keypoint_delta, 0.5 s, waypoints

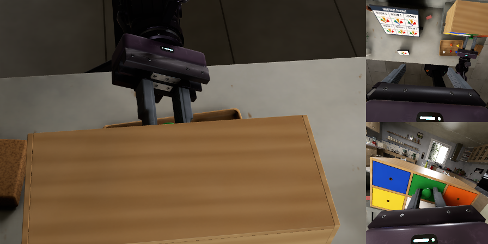R 2 543 402, 11 0 -99, -91 -40 -10, 32. L 256 271 532, 0 100 0, -99 0 -11, 110. Camera 754, 3 79 61, 100 -4 0

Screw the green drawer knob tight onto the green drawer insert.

R501500502488516499512481502 L500500501501500500501499500
